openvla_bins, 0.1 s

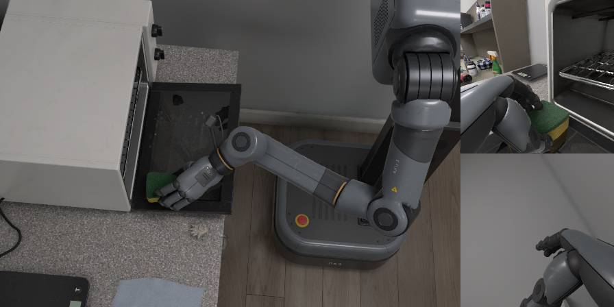R -75 -500 1268, -64 73 -23, -71 -68 -18, 96, tips 17 -13 122, 29 106 124, 6 107 125, -18 107 121. L -144 75 1486, -62 21 76, 48 -66 58, 44, tips 17 -15 124, 26 -74 125, 6 -78 125, -15 -72 121. Camera 2312, 4 -43 -90

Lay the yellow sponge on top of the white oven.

128 128 128 128 128 128 255 128 128 128 128 128 128 128 128 128 128 128 128 133 128 128 128 128 128 78 128 128 128 128 128 128 128 128 128 128 128 128
